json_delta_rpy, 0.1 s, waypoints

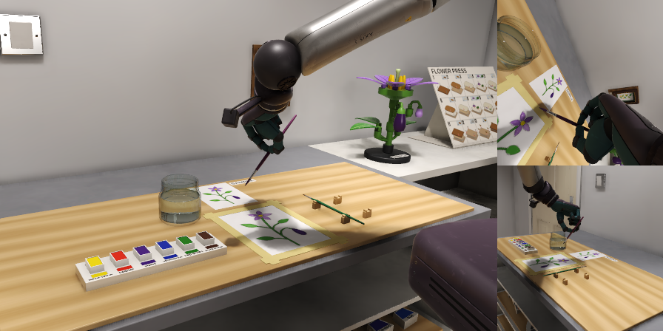R 534 246 132, 24 -46 -85, 91 42 3, 0, tips 17 37 106, 19 53 109, 7 44 65, -10 42 58, -21 40 53. Base. Camera -306 469 359, 94 -20 -28, -19 -98 4

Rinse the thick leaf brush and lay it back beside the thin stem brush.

{"arm": {"position": {"x": -0.9, "y": 41.4, "z": 32.4}, "rotation": {"roll": -9.5, "pitch": -4.3, "yaw": 3.4}, "grip": 0.01, "thumb": {"thumb_x": 1.1, "thumb_y": 2.4, "thumb_z": -2.3}, "index": {"index_x": 0.1, "index_y": -3.1, "index_z": -2.5}, "middle": {"middle_x": 0.0, "middle_y": 0.2, "middle_z": 0.7}, "ring": {"ring_x": -0.2, "ring_y": 0.2, "ring_z": -0.5}, "little": {"little_x": 0.7, "little_y": 0.0, "little_z": 0.3}}, "base": {"forward": -0.9, "left": -0.4, "turn_left": 0.0}}
